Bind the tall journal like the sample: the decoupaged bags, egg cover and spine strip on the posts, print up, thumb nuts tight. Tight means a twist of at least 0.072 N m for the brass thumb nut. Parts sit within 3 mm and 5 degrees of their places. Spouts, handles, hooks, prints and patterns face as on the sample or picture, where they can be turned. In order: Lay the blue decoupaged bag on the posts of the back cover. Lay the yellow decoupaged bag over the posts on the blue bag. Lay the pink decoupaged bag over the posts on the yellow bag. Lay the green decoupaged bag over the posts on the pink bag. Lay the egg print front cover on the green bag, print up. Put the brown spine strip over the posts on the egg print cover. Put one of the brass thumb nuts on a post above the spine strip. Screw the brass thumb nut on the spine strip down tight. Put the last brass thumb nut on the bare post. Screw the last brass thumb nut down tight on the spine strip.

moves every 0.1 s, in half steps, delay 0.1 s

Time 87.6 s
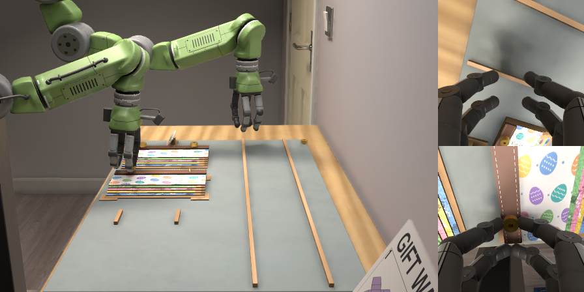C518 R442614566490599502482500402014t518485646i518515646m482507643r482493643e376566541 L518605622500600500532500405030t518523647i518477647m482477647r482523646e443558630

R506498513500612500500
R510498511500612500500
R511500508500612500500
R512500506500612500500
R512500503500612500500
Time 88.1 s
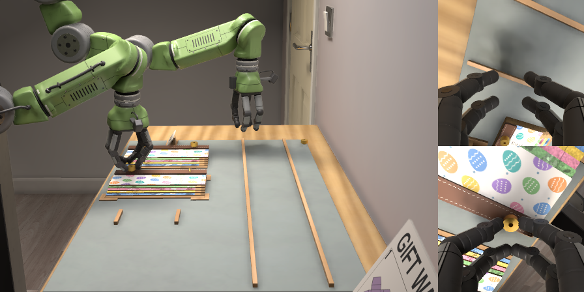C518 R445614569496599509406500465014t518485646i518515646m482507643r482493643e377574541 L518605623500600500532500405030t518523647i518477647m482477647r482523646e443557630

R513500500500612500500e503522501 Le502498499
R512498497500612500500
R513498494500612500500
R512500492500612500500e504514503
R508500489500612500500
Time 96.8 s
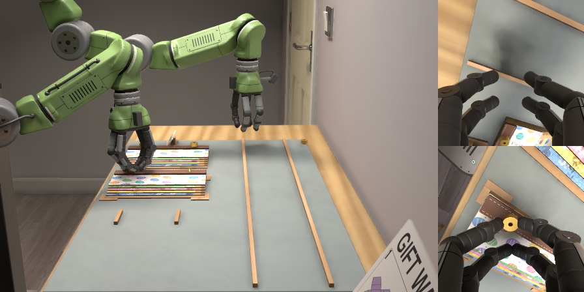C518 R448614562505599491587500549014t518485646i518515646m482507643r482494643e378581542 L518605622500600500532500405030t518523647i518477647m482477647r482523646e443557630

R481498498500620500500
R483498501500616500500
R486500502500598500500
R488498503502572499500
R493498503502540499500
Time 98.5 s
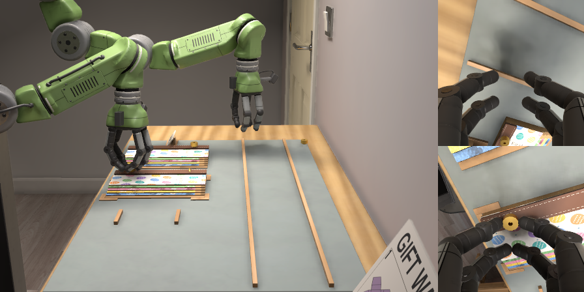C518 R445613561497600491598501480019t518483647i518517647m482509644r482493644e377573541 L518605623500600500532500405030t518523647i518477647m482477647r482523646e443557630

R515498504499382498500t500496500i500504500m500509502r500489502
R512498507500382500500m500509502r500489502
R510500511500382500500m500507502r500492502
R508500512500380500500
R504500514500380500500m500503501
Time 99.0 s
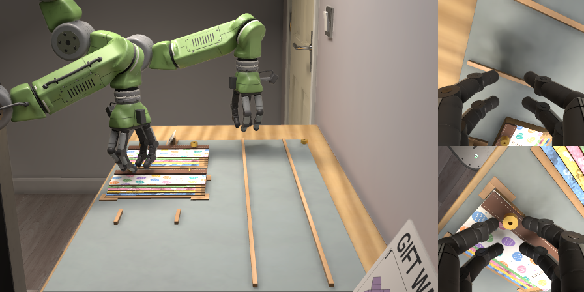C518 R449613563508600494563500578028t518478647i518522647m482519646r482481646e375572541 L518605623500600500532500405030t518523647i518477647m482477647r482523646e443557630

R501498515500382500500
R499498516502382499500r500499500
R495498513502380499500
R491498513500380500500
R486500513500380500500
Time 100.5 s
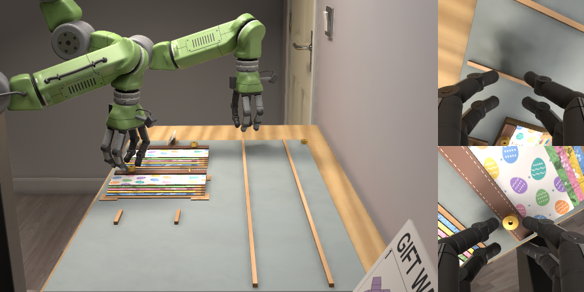C518 R442613567491600505450500414028t518478647i518522647m482522647r482478646e376564540 L518605623500600500532500405030t518523647i518477647m482477647r482523646e443557630

R497502484500384500500e503500501
R500502487500402500500
R499504489500426500500
R499502494500460500500
R499500498500486500500
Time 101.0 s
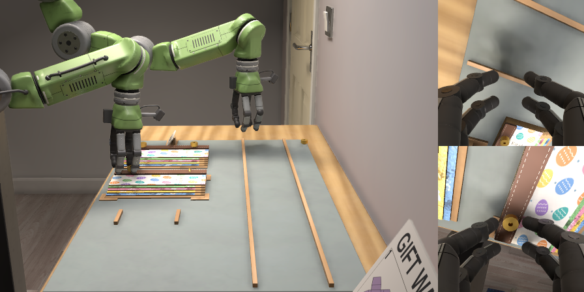C518 R442614564491600496540500408028t518478647i518522647m482522647r482478646e376563541 L518605623500600500532500405030t518523647i518477647m482477647r482523646e443558630

hold
hold
R497500499500502500500t500503500i500497500m500497500r500502500
R496500500500504500500t500505500i500495500m500495500r500504500
R496498502500506500500i500495500m500495500r500504500
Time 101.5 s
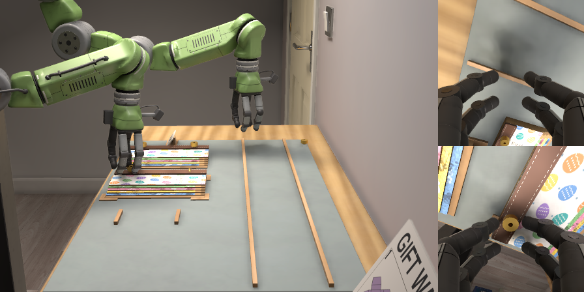C518 R442614563491599495545500411025t518480647i518521647m482521647r482479646e376562541 L518605623500600500532500405030t518523647i518477647m482477647r482523646e443558630

R498498501500510500500t500505500i500494500m500495500r500504500
R497500504500530500500t500504500m500495500r500504500
R496500506500556500500i500499499r500504500
R496500511500584500500t500503499i500495498m500496499r500503499
R498500514500606500500t500506497i500489496m500493497r500507497
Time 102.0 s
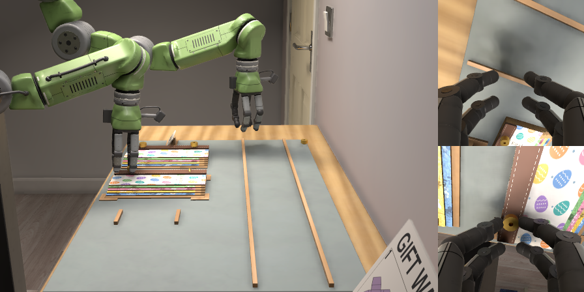C518 R442614565490599498515500401017t518484647i518517647m482514647r482485646e376564541 L518605623500600500532500405030t518523647i518477647m482477647r482523646e443558630

R501500515499618498500t500509496i500485494m500489495r500510495e502524499
R505500515499620498500e500524500 Le502500499
R509498514502618499500t501510496i500485494r500506498
R510498511502618499500i500485495
R512498507500618500500t500509497e503526501 Le502496499
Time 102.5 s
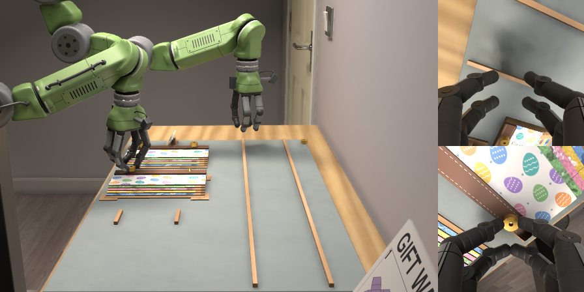C518 R444614569494600508421500439014t518485646i518515646m482506643r482492643e376571541 L518605622500600500532500405030t518523647i518477647m482477647r482523646e443558630

R513498505500620500500
R514498502500620500500
R514500498500618500500
R513500494500618500500
R512498492500620500500
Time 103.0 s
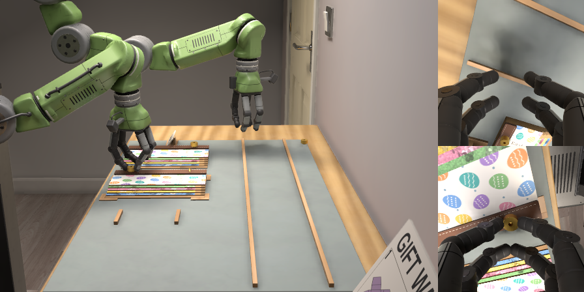C518 R448614569504600509409500542014t518485647i518515647m482506643r482493643e377579541 L518605622500600500532500405030t518523647i518477647m482477647r482523646e443558630

R510498489500620500500e502508504
R507500488500618500500e503504501 Le502496499
R504500485500618500500e502500499
R499498485500620500500e503496501
R497500484500620500500e501490502
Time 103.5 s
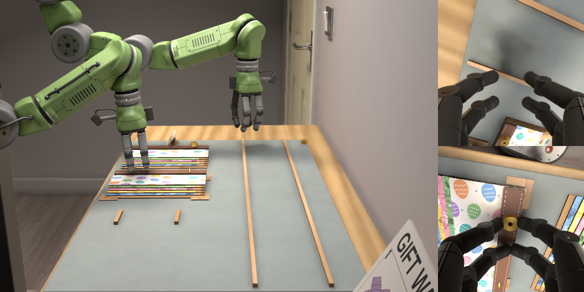C518 R450614565510600500495500600014t518485647i518515647m482506643r482493643e377582541 L518605622500600500532500405030t518523647i518477647m482477647r482523646e443557630

R493500486500620500500
R490498487500620500500
R488500488500618500500i500487495
R485500492500618500500
R484500494500620500500
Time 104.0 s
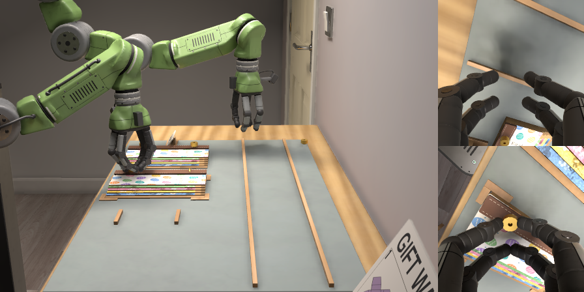C518 R448614562505600492587500550014t518484647i518514647m482506643r482493643e378581542 L518605622500600500532500405030t518523647i518477647m482477647r482523646e443556630

R481498498500620500500
R482498500500616500500
R486500502500596500500
R488500503499572498500
R493498503499542498500
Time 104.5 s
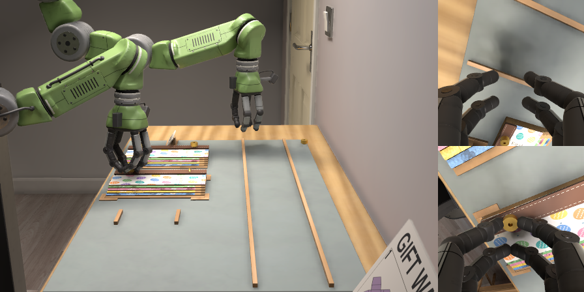C518 R445614561496600491592500461014t518485647i518515647m482506643r482493643e378575542 L518605623500600500532500405030t518523647i518477647m482477647r482523646e443557630

hold
hold
Ri500488495m500497499r500502499
Rt500507497i500491496m500498499
R498500501500498500500t500502499i500497499m500499500r500501500
R499500498500492500500t500499500i500501500m500501500r500499500
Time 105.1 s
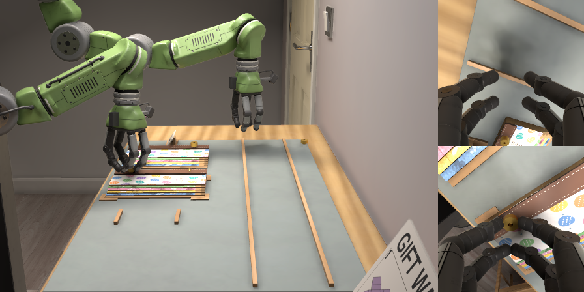C518 R444614562495599491584500445015t518485647i518515647m482506643r482493643e378574542 L518605623500600500532500405030t518523647i518477647m482477647r482523646e443557630

R501496497500472500500t500498500
R505494497500448500500t500498500i500501500m500502500r500498500
R510494498500420500500t500498500i500502500m500503500r500497500
R512496497500398500500t500495500i500506500m500508501r500493501
R513498498500390500500i500505500m500511502r500491502
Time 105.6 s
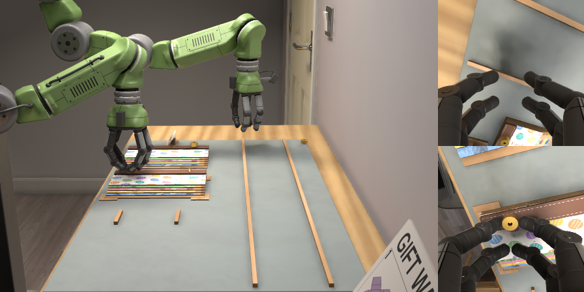C518 R446613561499599490599500488020t518482647i518518647m482509643r482490643e377573541 L518605623500600500532500405030t518523647i518477647m482477647r482523646e443557630

R512498503500388500500m500510503r500491503
R512500507500388500500m500508502r500493502
R511500508500390500500
R507498510500390500500t501500500r500497501
R506498513500388500500
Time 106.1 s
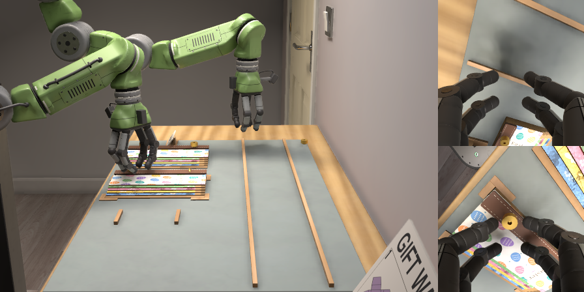C518 R449613562507600493569500572029t518478647i518522647m482520646r482480646e376572541 L518605623500600500532500405030t518523647i518477647m482477647r482523646e443557630

R502500514500388500500m500501500
R501498515502388499500
R495498513502388499500
R493500512500388500500
R491498513500388500500
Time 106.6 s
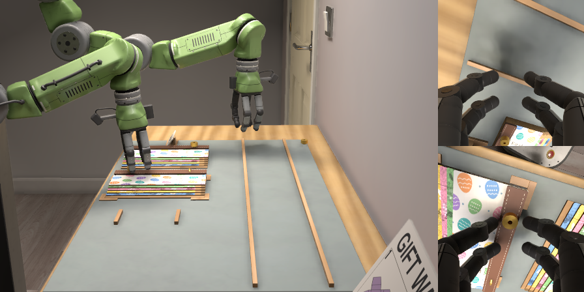C518 R450613567509600504464500593029t519478647i518522647m482522646r482478647e374570540 L518605623500600500532500405030t518523647i518477647m482477647r482523646e443556630

R488498512500388500500
R486498509500388500500
R485500505500388500500
R484500503502388499500e505494502
R482500500502388499500e505502502
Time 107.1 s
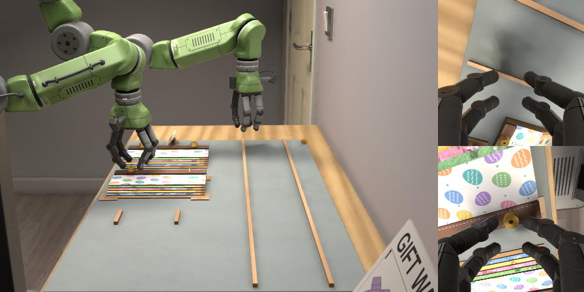C518 R447613570501600510401499517029t519478647i518522647m482522646r482478647e374565540 L518605623500600500532500405030t518523647i518477647m482477647r482523646e443556630

R483498497500388500500e508500503
R484498494500388500500e508494503
R485500492500388500500e508494503
R488498488499388498500e505494502 Le503506501
R491498486500386500500e505498502
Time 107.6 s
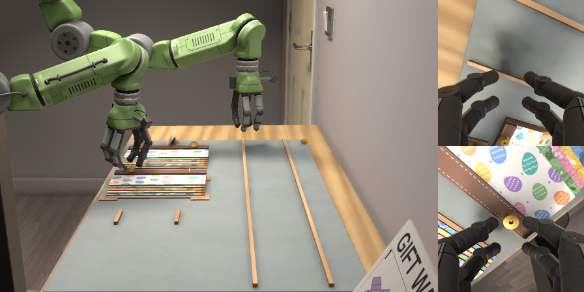C518 R443613568492599506435500424029t519478647i518522647m482522646r482478647e375564540 L518605623500600500532500405030t518523647i518477647m482477647r482523646e443556630

R493500486500386500500e505498502
R497500484500386500500e505498502
R498500486500392500500e503492501 Le502500499
R499502489500408500500e500490500 Le502502499
R500504491500430500500e500502500
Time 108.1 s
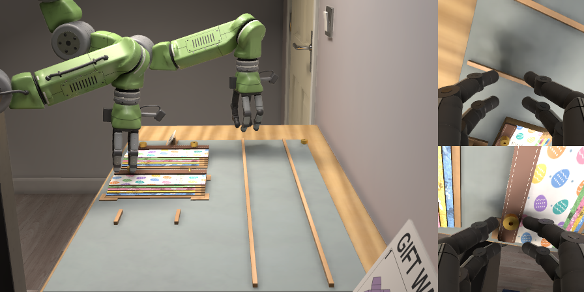C518 R442613564490599497529500404029t519478647i518522647m482522646r482478647e376563541 L518605623500600500532500405030t518523647i518477647m482477647r482523646e443557630

R501502493500462500500
hold
hold
R498500501500500500500
Rt500503500i500496500m500498501r500503500
R497500499500502500500t500509500i500494500m500492501r500509500
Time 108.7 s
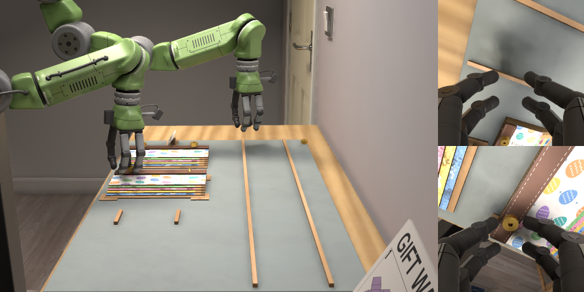C518 R443614563491599495551500414029t519478647i518522647m482522646r482478647e376563541 L518605623500600500532500405030t518523647i518477647m482477647r482523646e443558630

R497500499500506500500i500494499m500490500r500505500
R496500500500506500500i500494500m500494500r500506500
R497498499500506500500t500500499i500494500m500495500r500505500
R497498499500506500500t500508497i500490496m500491496r500510496
R498500501500510500500t500515494i500480491m500482491r500518492
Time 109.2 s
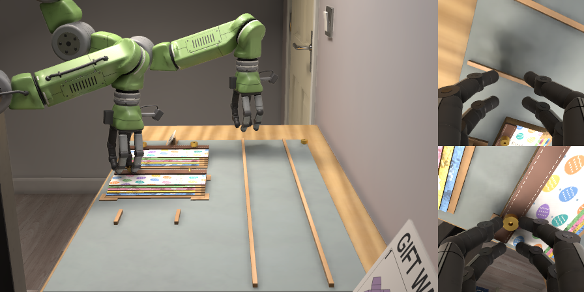C518 R442614563491599495548500412017t519484647i518516648m482513647r482487647e376563541 L518605623500600500532500405030t518523647i518477647m482477647r482523646e443558630

R497500504500530500500t500521490i500474486m500477486r500523487
R496498506499554498500t500519491i500475487m500483490r500517490
R496498511499584498500t500520491i500474487m500483491r500517491
R498498514502606499500e502516499
R501498515502616499500e500510500
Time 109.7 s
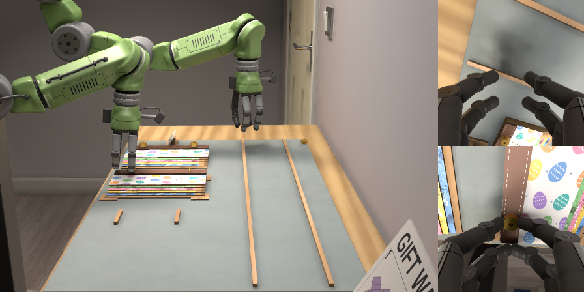C518 R442614565490599500500500400013t519486646i518515646m482505643r482495643e376566541 L518605623500600500532500405030t518523647i518477647m482477647r482523646e443558630

R502500514500618500500
R506500513500620500500
R510498511500620500500e502522499
R512498507500618500500
R513500505500618500500
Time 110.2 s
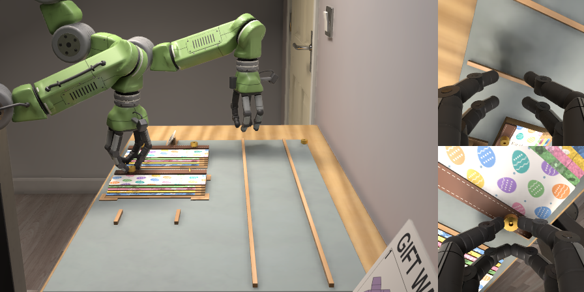C518 R444614569495599509412500453013t519486646i518515646m482505643r482494643e376572541 L518605623500600500532500405030t518523647i518477647m482477647r482523646e443558630

R514500502500620500500
R513498498500620500500
R513498494500618500500
R512500492500618500500
R510500489500618500500
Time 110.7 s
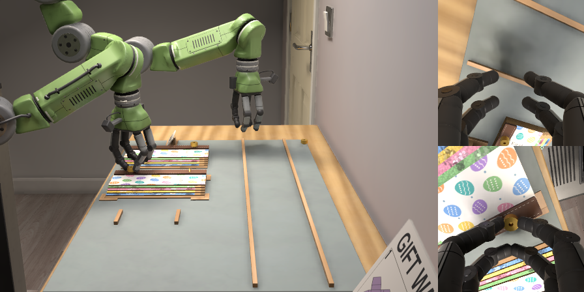C518 R448614569505599509412500547013t519486647i518515646m482505643r482494643e377579541 L518605623500600500532500405030t518523647i518477647m482477647r482523646e443558630

R507500488500620500500e504506503
R504500485500620500500e502498499
R499498485500616500500e504498503
R498500487500598500500e504498505
R498500490500572500500e504494503
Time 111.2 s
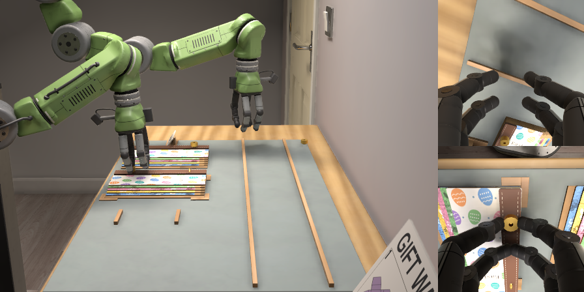C518 R450614565510599499510500600013t518486647i518515646m482505643r482494643e377582541 L518605622500600500532500405030t518523647i518477647m482477647r482523646e443558630

R497498495500540500500e501494502
hold
hold
hold
R497500499500516500500
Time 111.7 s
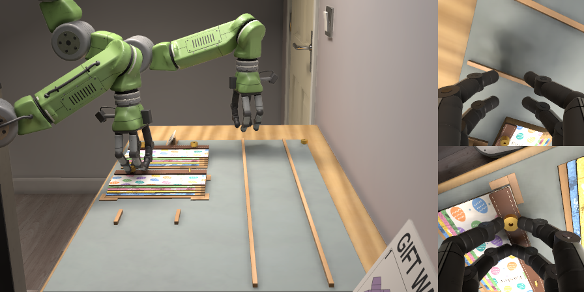C518 R450614564509599496534500594013t518486647i518515646m482505643r482494643e377581541 L518605623500600500532500405030t518523647i518477647m482477647r482523646e443558630

R496500497500532500500
R496498495500540500500
R496498495500538500500
R496500497500524500500
hold
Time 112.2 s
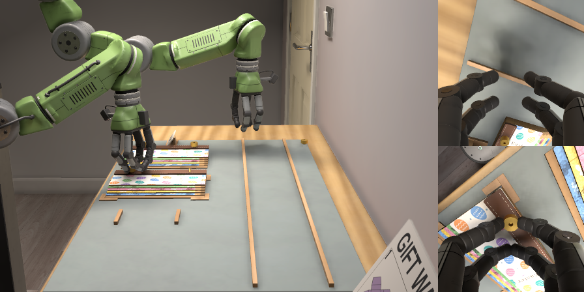C518 R450614563508600494558500582013t518486647i518515646m482505643r482494643e378581542 L518605622500600500532500405030t518523647i518477647m482477647r482523646e443558630

hold
R497500499500516500500
R496500497500532500500e500490500 Le502502499
R496498495500540500500
R496498495500538500500
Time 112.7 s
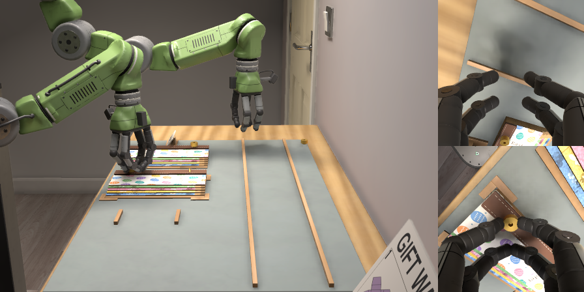C518 R449614562507600493570501572013t518486647i518515646m482505643r482494643e378580542 L518605622500600500532500405030t518523647i518477647m482477647r482523646e443558630

R496500497499524498500
Rt501519491i499474487
Ri499474487
Ri499474487
R498500501502504499500i498474487
R497498499502516499500i498474487
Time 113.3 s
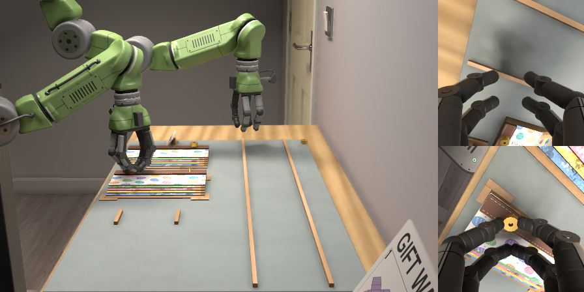C518 R449614562506599492579500561013t518486647i518515646m482505643r482494643e378580542 L518605623500600500532500405030t518523647i518477647m482477647r482523646e443558630

R495498498500530500500i498474487e502492499 Le502502499
R495500498500538500500i498474487
R495500498500538500500i498474487
R496498497500524500500i498474487
R497498499500510500500i498474487
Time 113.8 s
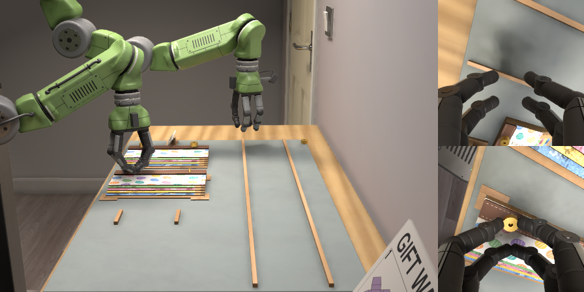C518 R448614561504600491592500540013t518485647i518515646m482505643r482494643e378579542 L518605623500600500532500405030t518523647i518477647m482477647r482523646e443558630

Ri498474487
Ri498474487
R499500498500504500500i498474487
R497500499500516500500i498474487
R495498498500530500500i498474487
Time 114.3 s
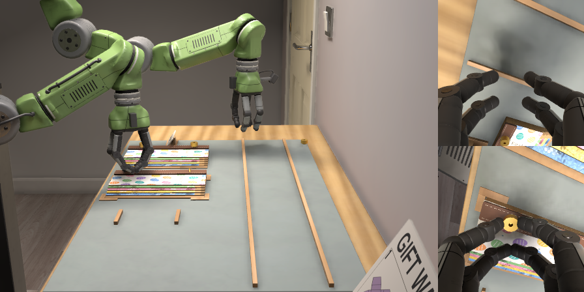C518 R448614561503600491593500535013t518485647i518515646m482505643r482494643e378579542 L518605623500600500532500405030t518523647i518477647m482477647r482523646e443558630

R495498498499538498500i497474487
R494500496499538498500i497475487
R496500495500526500500t500519491i497475487
Ri497475487
Ri497475488
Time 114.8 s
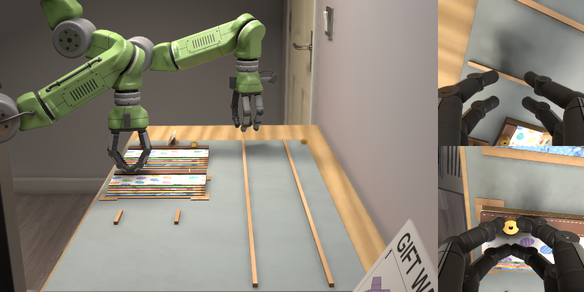C518 R446614562501600490599500510012t519486646i518514646m482505643r482494643e378578542 L518606623500600500532500405030t518523647i518477647m482477647r482523646e443558630

Ri497475488
Rt500515494i498481492m500487494r500513494
Rt500505498i499493498m500495498r500505498
R499502494t500499500i500501500m500501500r500499500
R499500494t500499500r500499500e497496499
R497498495t500499500i500501500m500502500r500498500
R496494497t500499500i500501500m500502500r500498500
R497492499t500495499i500505499m500508500r500493500
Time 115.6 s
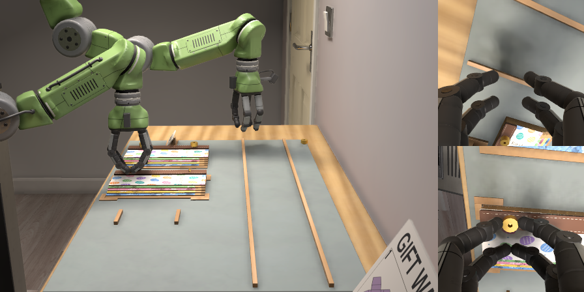C518 R447614561500600490600500508017t518483647i518516647m482507644r482492644e378577542 L518605623500600500532500405030t518523647i518477647m482477647r482523646e443558630

R498492501t500492499i500509499m500512502r500488502
Rt500494500i500508500m500513503r500488503
Ri500503500r500491502
Rm500506501r500495501
R499496498i500499500 L500498500500498500500
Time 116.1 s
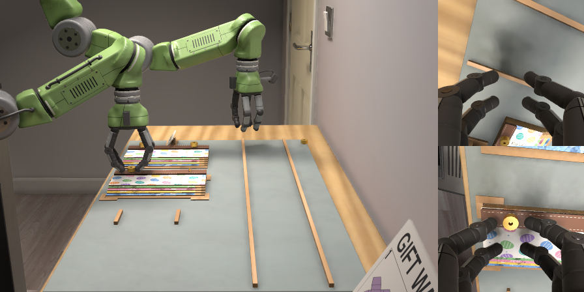C518 R446613561500600490600500508033t518476647i518524646m482520646r482480646e378576542 L518605622500600500532500405030t518523647i518477647m482477647r482523646e443558630

R497484499r500498500 L508498503498486496500
R498474496 L518500505497468493500
R503470474 L533500509493446490500
R507472446502500499500 L545500512488428488500
R511482421504500500500 L555500514484414485500
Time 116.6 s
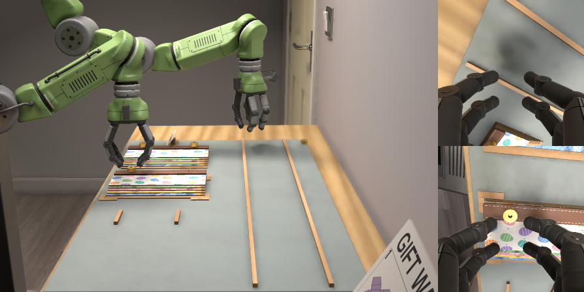C518 R447609559501600490600500508032t518476647i518524646m482523646r482477646e378573541 L523606624504600498552496415030t518523647i518477647m482477647r482523646e445559631

R515492406504500500500 L559502512481406487500
R517496401504500500500 L561502513476402487500
R515498402 L564502514472402489500
R515498402503500501500 L562502515469404490500
R517498401503500501500 L562500515465404492500
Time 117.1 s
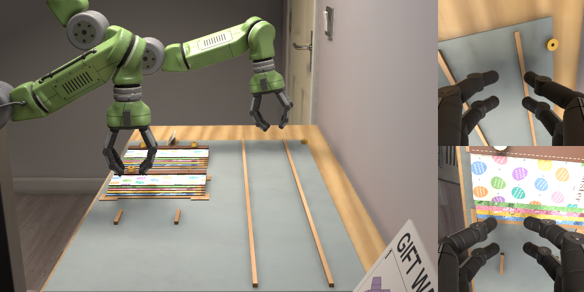C518 R451606535500600495600500508032t518476647i518524646m482523646r482477646e379571538 L540607627520597489596479485030t518523647i518477647m482477647r482523646e451559635

R517498401503500501500 L562502515462406494500
R515496406502500499500e517448481 L560502514460412495500e511494510
R509496431502500499500 L542504509470434497500e514500511
R504496458 L520502506481464498500e510508506
R503498470 L505500502493486499500
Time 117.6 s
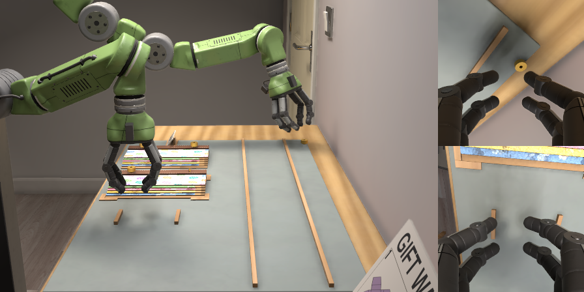C518 R455606513499600498600501508032t518476647i518524646m482523646r482477646e384564534 L555608630535592481578483560030t518523647i518477647m482477647r482523646e456557638

R505498473499500498500
R505498473502500499500
R500498478
R499498489
hold
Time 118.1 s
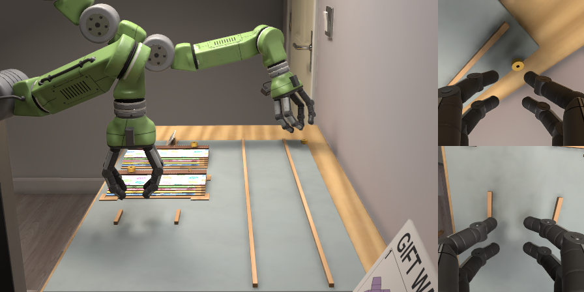C518 R457606504500600500600500508032t518476647i518524646m482523646r482477646e387564531 L557608630537591480572486568030t518523647i518477647m482477647r482523646e456558639

hold
hold
L498498501498494501500
L503500501498486501500
L505502502497476504500
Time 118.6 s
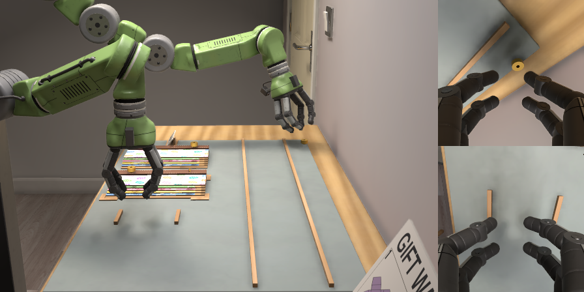C518 R457606504500600500600500508032t518476647i518523646m482523646r482477646e387564531 L557608630537591480571486569030t518523647i518477647m482477647r482523646e456558639

L505502502495468504500
L508500503495462504500
L511502504495458504500
L511502504493456503500
L511504504492456502500
